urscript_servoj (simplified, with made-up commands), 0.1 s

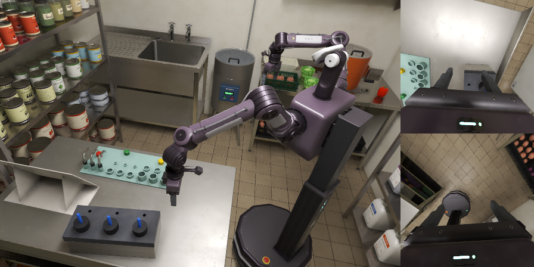R joints -35 144 46 99 -79 41 139, 484 -241 354, 0 0 -100, 0 -100 0, 110. L joints 6 138 -65 89 -35 49 -53, 185 702 263, 0 -1 -100, -71 71 0, 69. Torso joints 749. Base. Camera -344 1084 1109, 57 -53 -63, -65 -76 6
right: servoj([-0.6055, 2.5100, 0.8095, 1.7219, -1.3843, 0.7071, 2.4309])
right: rq_move(0)
left: servoj([0.1123, 2.4165, -1.1335, 1.5590, -0.6174, 0.8524, -0.9274])
left: rq_move(95)
set_torso([0.749])
set_base([0.000, 0.000, 0.0000])

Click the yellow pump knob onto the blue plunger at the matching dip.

right: servoj([-0.6049, 2.5105, 0.8109, 1.7236, -1.3847, 0.7071, 2.4333])
left: servoj([0.1115, 2.4149, -1.1346, 1.5567, -0.6169, 0.8533, -0.9286])
set_base([0.049, -0.038, 0.0667])
